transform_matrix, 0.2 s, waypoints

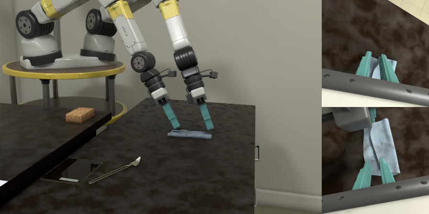R 687 193 31, 43 30 -85, 78 -59 20, 22. L 760 293 32, 37 18 -91, 78 -59 20, 22. Camera 1786 -540 433, -83 50 -25, 51 86 2
right matrix: 0.444 0.783 0.435 0.687 0.751 -0.590 0.296 0.193 0.488 0.195 -0.851 0.031; gripper: 0.022
left matrix: 0.500 0.783 0.371 0.760 0.787 -0.589 0.184 0.293 0.363 0.199 -0.910 0.032; gripper: 0.022

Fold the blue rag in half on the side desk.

right matrix: 0.449 0.785 0.427 0.671 0.750 -0.591 0.298 0.205 0.486 0.187 -0.854 0.038
left matrix: 0.503 0.785 0.362 0.744 0.786 -0.590 0.187 0.304 0.360 0.191 -0.913 0.039
